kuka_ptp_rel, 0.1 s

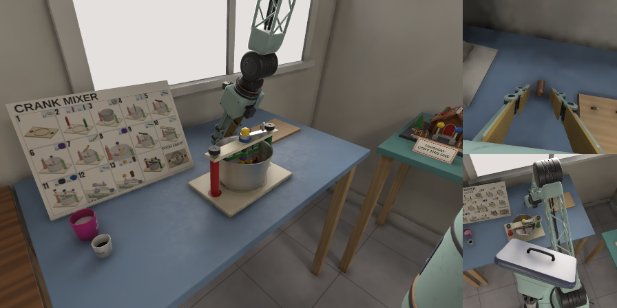R joints -18 48 118 -5 -13 3, 814 256 34, 43 16 -89, 35 -94 0, 56. Torso joints 150. Base. Camera -10 607 488, 78 -37 -51, -41 -91 3

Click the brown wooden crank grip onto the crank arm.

PTP_REL {A1 -0.01, A2 -0.04, A3 0.14, A4 0.05, A5 -0.14, A6 -0.04}
